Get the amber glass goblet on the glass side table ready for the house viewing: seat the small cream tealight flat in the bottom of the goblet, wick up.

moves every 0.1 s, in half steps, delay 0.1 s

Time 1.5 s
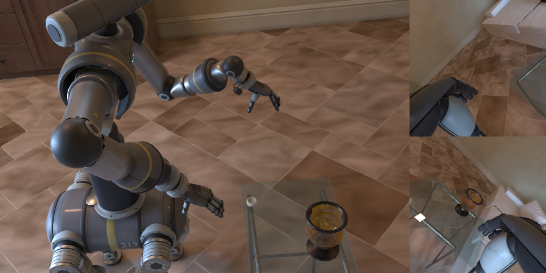C539 R478735459500600500600500501081t513490603i518589604m503590605r489590602l476588586e429631415 L533738574500600500400500498081t513510603i518411604m503411605r489410602l476412586e447730607

hold
R500508500e490514497 L500510500e498510495
R500526500501500503500e483536493 L498530499501500503500e497530485
R498548499501500507500e486558492 L498548499500500504500e496550477
R498564499499500511500e510560494 L500550500e498558478
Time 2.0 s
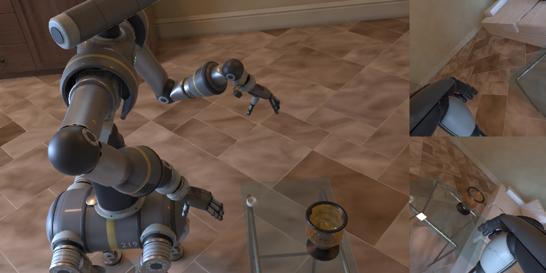C539 R478741459497600500600503501081t513490603i518589604m503590605r489590602l476588586e426639414 L532745574498600500400498498081t513510603i518411604m503411605r489410602l476412586e446736604

R497564501500500512500e532546499 L502534501e503558479
R496544500500500509500e531526501 L502512501500500496500e505542478
L503494499e502518483
L500490500e500500491
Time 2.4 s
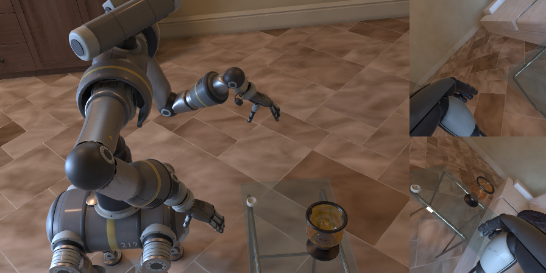C539 R478751459491600500600509501081t513490603i518589604m503590605r489590602l476588586e432645414 L533749574499600500400499499081t513510603i518411604m503411605r489410602l476412586e447745600

hold
hold
L503504499500500500500
L500500500
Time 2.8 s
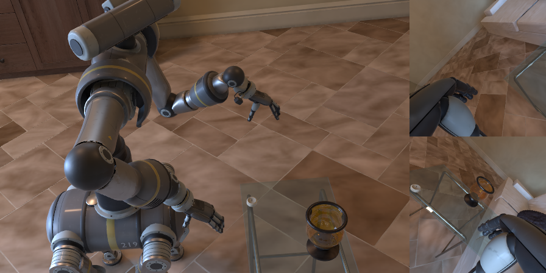C539 R477751459491600500600509501081t513490603i518589604m503590605r489590602l476588586e431645414 L533748574500600500400500499081t513510603i518411604m503411605r489410602l476412586e446744600

Ri499500500m500489500r500496501
Ri497500500m500467492r500476499l501487505
Ri496500500m501453473r501450481l504461502 L500502500
Ri496500500m502462461r502452459l506448481
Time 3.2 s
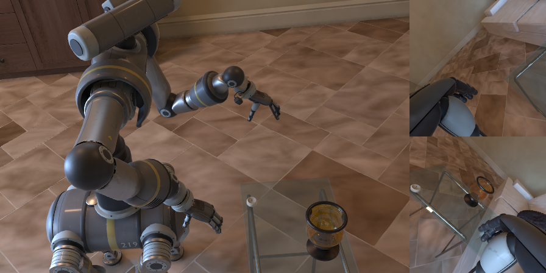C539 R477751459491600500600509501070t513490603i515589604m504555595r489560599l478570591e431645414 L533748574500600500400500499081t513510603i518411604m503411605r489410602l476412586e446744600

Rm502482468r502473457l505462461
Rr501494474l502486467
Rl500499482
Rm500500498l501500496
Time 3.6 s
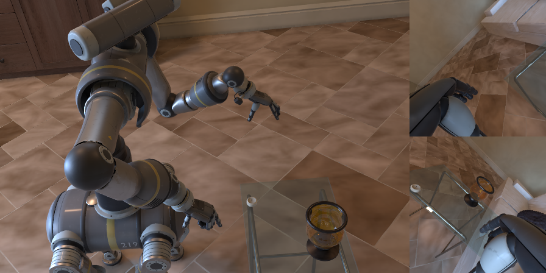C539 R477750459491600500600509501061t513489603i513589604m506537563r491534557l482532553e431645414 L533748574500600500400500499081t513510603i518411604m503411605r489410602l476412586e446744600

R503502504t500502501i500493502r500500499l500500497
R508508511t500506501i500490501
R518516521t500509501i500488501
R532528538497500501500t500511501i500495500
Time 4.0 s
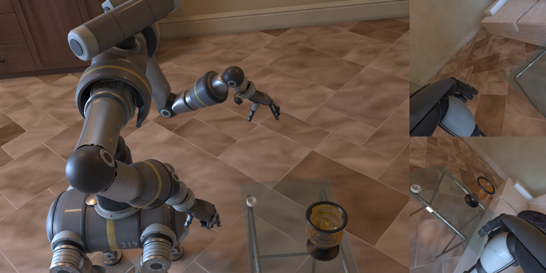C539 R478752461491600500600509501053t513493604i513580605m505537562r491534556l482532550e432647413 L532748574500600500400500499081t513510603i518411604m503411605r489410602l476412586e446744600

R543538555496500500500t500509500i500496500
R550540571496500500500t500505499i500497500
R554538580494500499500t500496499i500496500
R555536583492500498500t500509501i501486500m500500498r500500498l501501499
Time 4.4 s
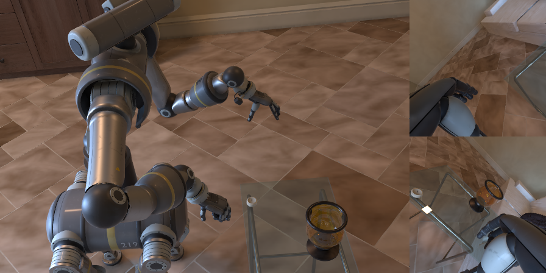C539 R488759473491600497600509501040t513503605i513574605m505537562r491534556l482532550e433672412 L532748574500600500400500499081t513510603i518411604m503411605r489410602l476412586e446744600

R553534586492500498500t500502500i499500500m499500500r500500499l501500500
R549532589494498499500i500504500m500500501e542636573
R548532590494498499500t500499499i500506500m500500501r500500501e550616580
R548532592494500499500i500502500e552602588
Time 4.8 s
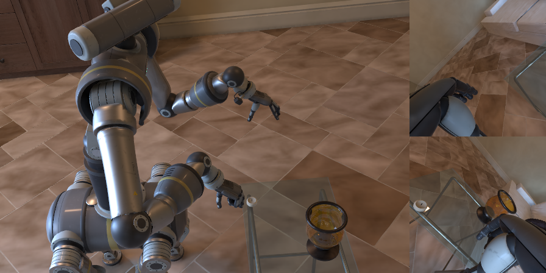C539 R501768494492599491600508501037t513505605i513573606m505537562r492534555l482533550e442712429 L532748574500600500400500499081t513510603i518411604m503411605r489410602l476412586e446744600

R545534593494500499500e549586593
R542536589494500499500t500499500e547572594
R540542586494500499500e545560593
R539550583494500499500e540548590
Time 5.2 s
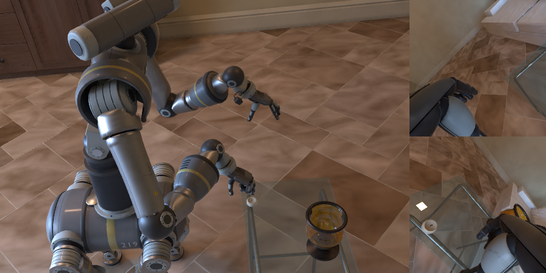C539 R510776513492599486600508501037t513505605i512573606m505537562r492534556l482532550e452729449 L532748574500600500400500499081t513510603i518411604m503411605r489410602l476412586e446744600

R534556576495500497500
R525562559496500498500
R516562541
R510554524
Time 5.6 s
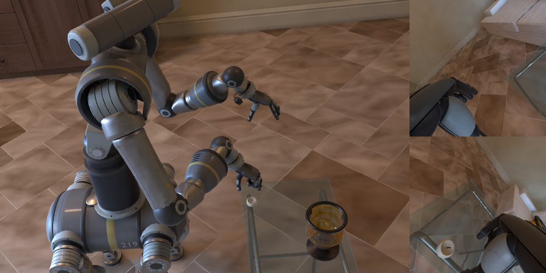C539 R515787526493598483600507500038t513505605i512573606m505537562r492534556l482532550e456735462 L532748574500600500400500499081t513510603i518411604m503411605r489410602l476412586e446744600

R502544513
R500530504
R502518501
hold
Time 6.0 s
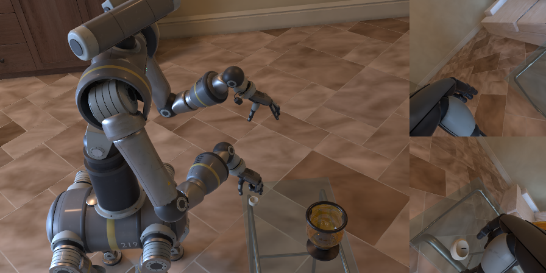C539 R516796528493598483600507501038t513505605i512573606m505537562r492534556l482532550e456737468 L533748574500600500400500499081t513510603i518411604m503411605r489410602l476412586e446744600

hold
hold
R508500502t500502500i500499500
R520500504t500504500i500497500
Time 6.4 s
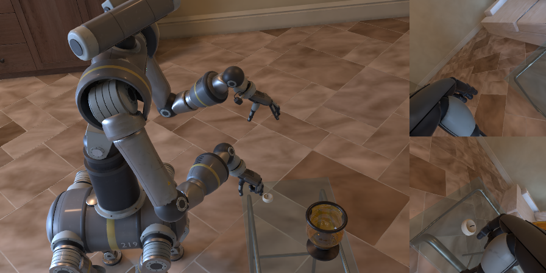C539 R517796528493598483600507501037t513505605i512573606m505537562r492534556l482532550e456737468 L532748574500600500400500499081t513510603i518411604m503411605r489410602l476412586e446744600

R539500508t500504500e530494516
R552502513t500504500i500497500
R554506514t500504500i500496500
R549512511500498500500t500515498i501485498m500500498r500500498l500500498
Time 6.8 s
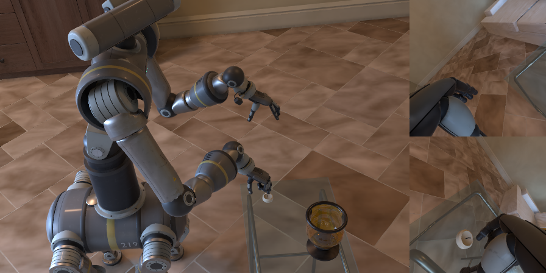C539 R527797531493598483600507501030t513510605i513569606m505537562r492534556l482532550e463736473 L533748574500600500400500499081t513510603i518411604m503411605r489410602l476412586e446744600

R531524506t500501500i500499500m500499500r500501500l500501500
R514534503t500496500i500504500m500500501r500500501
R504532502m500500501r500500501l500500501
R499526502
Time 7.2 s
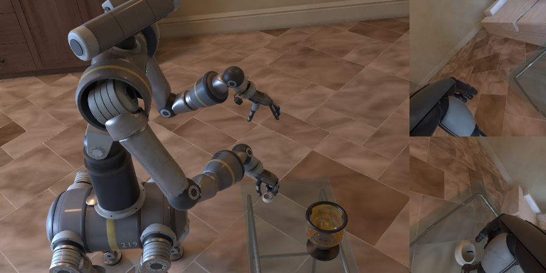C539 R531803532493598483600507501028t513511604i513567605m505537563r492534556l482533550e464736477 L533748574500600500400500499081t513510603i518411604m503411605r489410602l476412586e446744600

R498518499
R501510498
R502504501
hold
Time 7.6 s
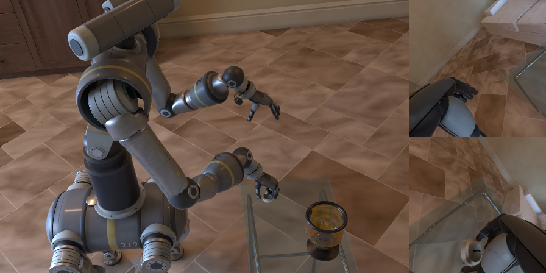C539 R531805532493598483600507501030t513510604i513568605m505537563r492534556l482533550e464737478 L533748574500600500400500499081t513510603i518411604m503411605r489410602l476412586e446744600

hold
hold
Rt500504500i500497500
Rt500506500i500495500
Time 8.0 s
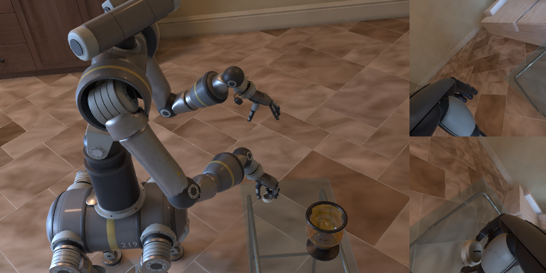C539 R531805532493598483600507501030t513510604i513568605m505537563r492534556l482533550e464737479 L533748574500600500400500499081t513510603i518411604m503411605r489410602l476412586e446744600

Ri500495500
Rt500504500i500495500
Rt500504500i500495500
Rt500503500i500496500
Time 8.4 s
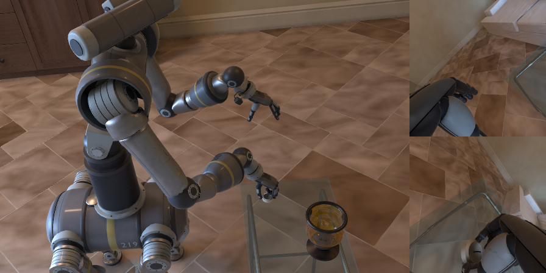C539 R531805532493598483600507501022t513515605i513563606m505536562r492534556l482533550e464737479 L533748574500600500400500499081t513510603i518411604m503411605r489410602l476412586e446744600

Rt501508499i501492499m500500498r500500498l500500498
Rt501513497i502487497m500500497l501500498
R500496500r500500497l501500498
R501488498t500515497i501485497m500500497l501500498
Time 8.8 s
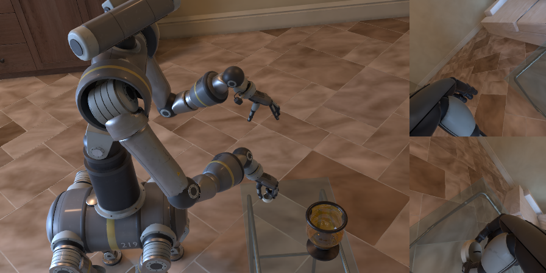C539 R531805532493598483600507501020t513516604i513562605m505537560r492534554l482533548e464737478 L533748574500600500400500499081t513510603i518411604m503411605r489410602l476412586e446744600

R502472496i501486497r500500498
R503454495m500500497r500500498l500500498e509490480
R507438488r500500498l500500498e514484471
R514422478e517482466
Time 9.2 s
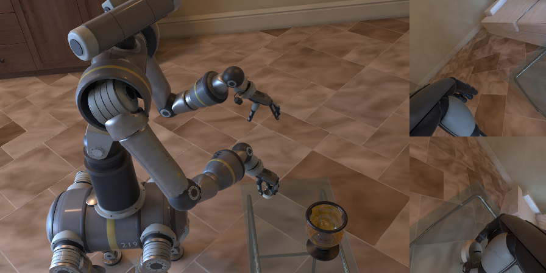C539 R532796530493598483600507501020t512517604i513562605m505537557r492533551l482533546e466735474 L533748574500600500400500499081t513510603i518411604m503411605r489410602l476412586e446744600

R520414468t502514497m500500498r500500498l500501498e517478461
R528414458499500502500e520472459
R535420449e521468457
R540426440t501514497m500501498r500501498l500501499e521466457
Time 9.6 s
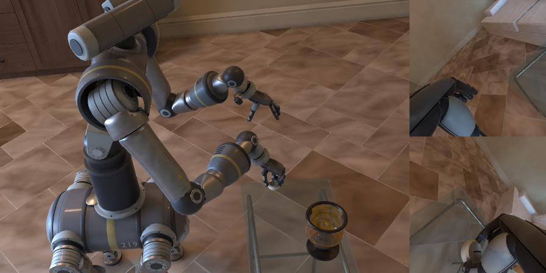C539 R538778522493598482600507501020t513517604i513562605m505537555r492533549l482534544e470729465 L532748574500600500400500499081t513510603i518411604m503411605r489410602l476412586e446744600

R544434433
R548442428499500502500
R551452423
R553462420501502503500r500501499
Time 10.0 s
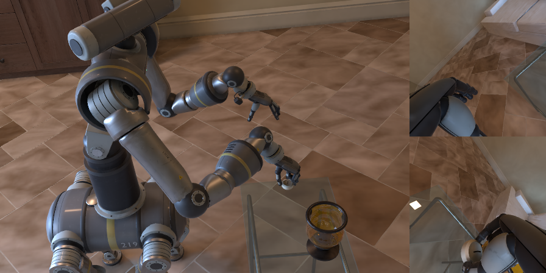C539 R548765506492598482600508501020t513517604i513562605m505538553r492534548l482535543e473721456 L533748574500600500400500499081t513510603i518411604m503411605r489410602l476412586e446744600

R555472416
R558480415
R553488420e512470474
R548494426
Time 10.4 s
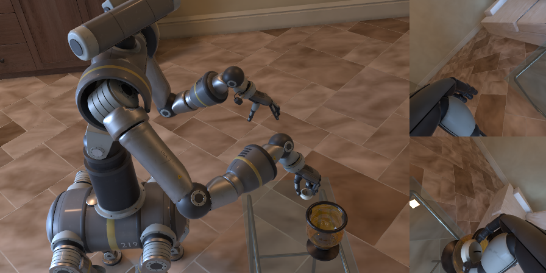C539 R560760488491598483600509500020t513517604i513562605m505538553r492535547l482535543e476715450 L532748574500600500400500499081t513510603i518411604m503411605r489410602l476412586e446744600

R539500437
R531504451
R524504465
R514504478
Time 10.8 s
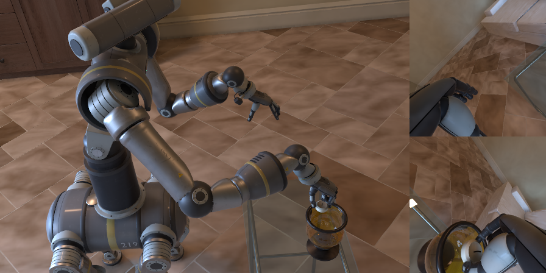C539 R567760477491598483600509500020t513517604i513562605m505538553r492535547l482535543e477712449 L533748574500600500400500499081t513510603i518411604m503411605r489410602l476412586e446744600

R508502489
hold
hold
hold
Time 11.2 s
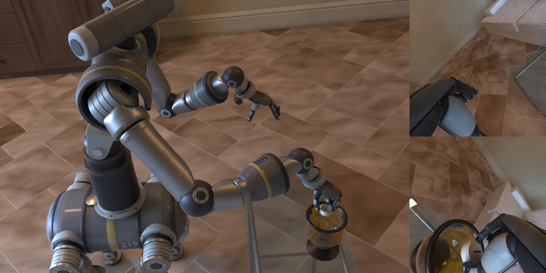C539 R568761475491598483600509500020t513517604i513562605m505538553r492535547l482535543e478712449 L533748574500600500400500499081t513510603i518411604m503411605r489410602l476412586e446744600

R500510500
R501520498
R503536499
R502548501
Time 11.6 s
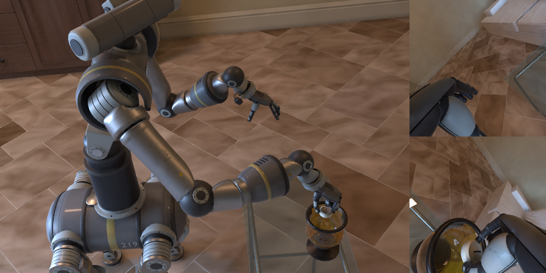C539 R569765475491598483600509500020t513517604i513562605m505538553r492535547l482535543e478713450 L533748574500600500400500499081t513510603i518411604m503411605r489410602l476412586e446744600

R500556500
R500556500
R500556500
R500556500
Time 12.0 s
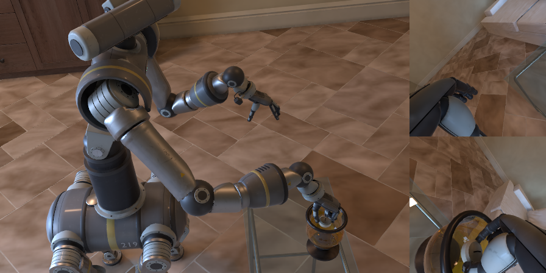C539 R569777475491598483600509500020t513517604i513562605m505538553r492535547l482535543e477717454 L533748574500600500400500499081t513510603i518411604m503411605r489410602l476412586e446744600

R500552500
R501546498
R502540501
R502534501
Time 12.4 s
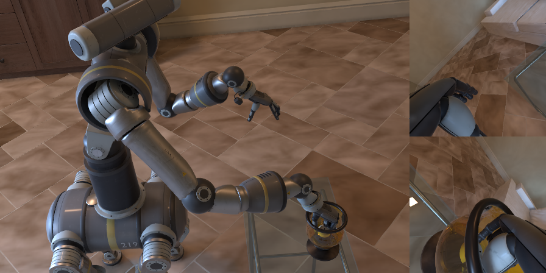C539 R569787475491598483600509500020t513517604i513562605m505538553r492535547l482535543e478719459 L533748574500600500400500499081t513510603i518411604m503411605r489410602l476412586e446744600

R502528501
R500522500
R502514501
R502508501
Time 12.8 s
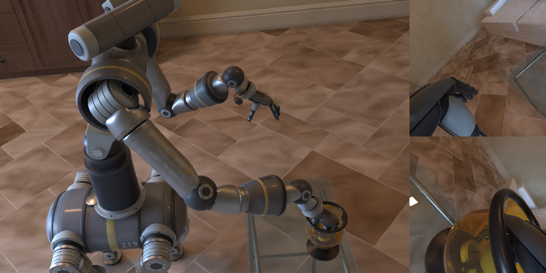C539 R569792476491598483600509501020t513517604i513562605m505538553r492535547l482535543e479720462 L533748574500600500400500499081t513510603i518411604m503411605r489410602l476412586e446744600

hold
hold
hold
R500500500499500502500t500507499i501493499
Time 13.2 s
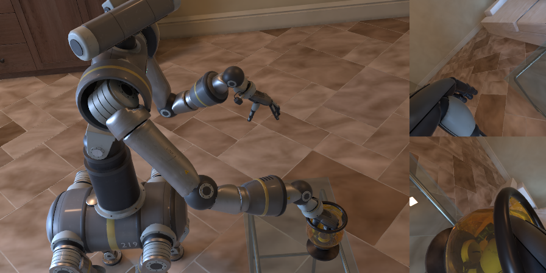C539 R569793476491598483600509500020t513517604i513562605m505538553r492535547l482535543e479720462 L533748574500600500400500499081t513510603i518411604m503411605r489410602l476412586e446744600

Rt500499500i500499500
Ri500501500
hold
Rt500500499i500501500
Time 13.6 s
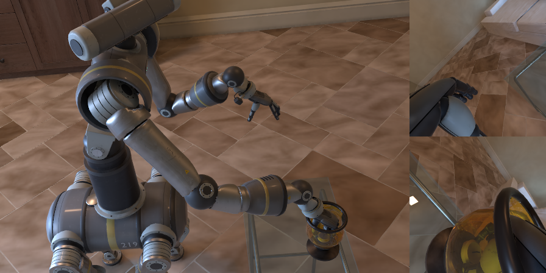C539 R569793476490598482599510500023t513515604i513563606m505538553r492535547l482535543e479720462 L533748574500600500400500499081t513510603i518411604m503411605r489410602l476412586e446744600

Rt500499500i500501500
Rt500498500i500502500
hold
R498496499m500499502r500500501l500500501
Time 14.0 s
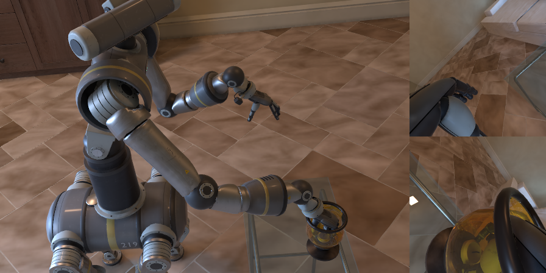C539 R569793476490598482599510500026t513513604i513565606m505538553r492535547l482535543e479720462 L533748574500600500400500499081t513510603i518411604m503411605r489410602l476412586e446744600

R498488499m500500505r500499505l500499503
R498474499m500500505r500499504l500499502e497488480
R498458499m500500505l500499504
R498446499m500500504r500500502
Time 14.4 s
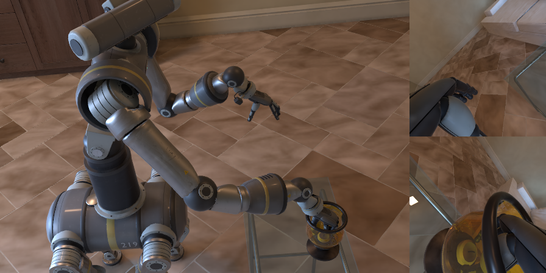C539 R569789475490598482600510500026t513513604i513566606m505537558r492534551l482534546e479719460 L533748574500600500400500499081t513510603i518411604m503411605r489410602l476412586e446744600

R498444499m500500503l501499503
R500442500m500500502r500500502l501499502
R500440500l500500501
R500440500r500500502l500500501
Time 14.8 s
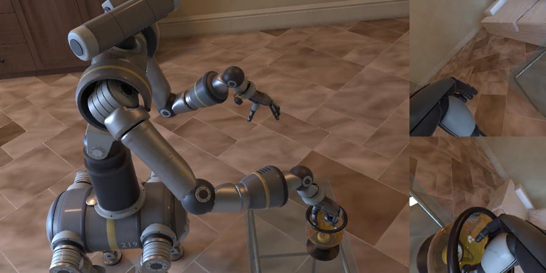C539 R569775475490598482600510500026t513513604i513566606m505537562r492534553l482533549e478715453 L533748574500600500400500499081t513510603i518411604m503411605r489410602l476412586e446744600

R500438500
R489430499
R471422495r500500501
R447428489e467474443
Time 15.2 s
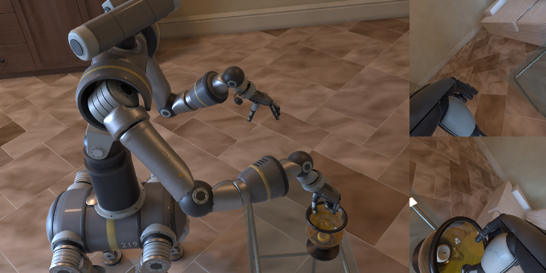C539 R566759475490598482600510500026t513513604i513566606m505537562r492534555l482533550e476712447 L533748574500600500400500499081t513510603i518411604m503411605r489410602l476412586e446744600

R427442487
R418458487
R425472486
R442482489
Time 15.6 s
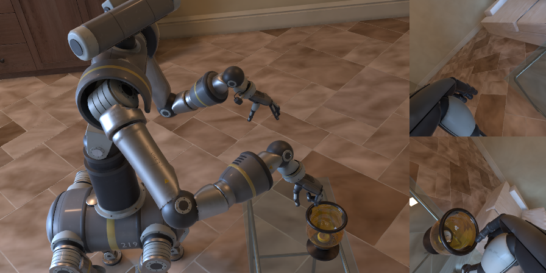C539 R552750472491598482600510500026t513513604i513566606m505537562r492534555l482533550e468708437 L533748574500600500400500499081t513510603i518411604m503411605r489410602l476412586e446744600

R463490493
R479496497
hold
R498500499
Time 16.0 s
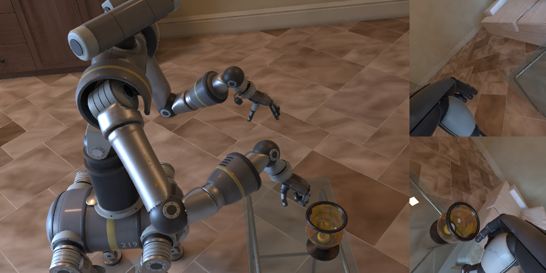C539 R544748471490598482600510500026t513513604i513566606m505537562r492534555l482533550e461705431 L532748574500600500400500499081t513510603i518411604m503411605r489410602l476412586e446744600

hold
hold
hold
hold
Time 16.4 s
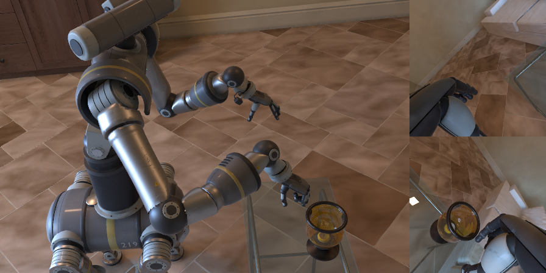C539 R544748471490598482599510500026t513513604i513566606m505537562r492534555l482533550e461705431 L533748574500600500400500499081t513510603i518411604m503411605r489410602l476412586e446744600

hold
hold
hold
hold
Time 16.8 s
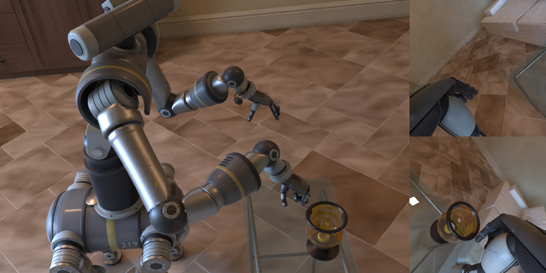C539 R544748471490598482599510500026t513513604i513566606m505537562r492534555l482533550e461705431 L533748574500600500400500499081t513510603i518411604m503411605r489410602l476412586e446744600

hold
hold
hold
hold
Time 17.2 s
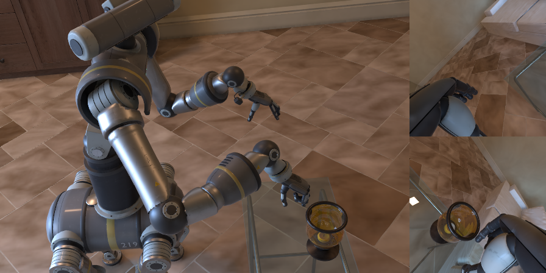C539 R544748471490598482599510500026t513513604i513566606m505537562r492534555l482533550e461705431 L533748574500600500400500499081t513510603i518411604m503411605r489410602l476412586e446744600

hold
hold
hold
hold
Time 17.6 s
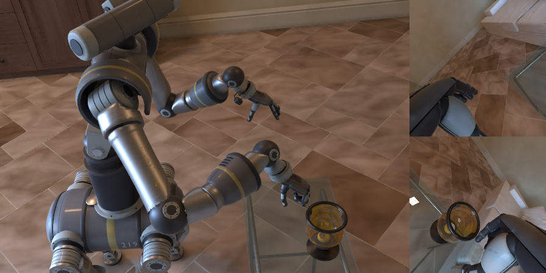C539 R544748471490598482599510500026t513513604i513566606m505537562r492534555l482533550e461705431 L533748574500600500400500499081t513510603i518411604m503411605r489410602l476412586e446744600

done
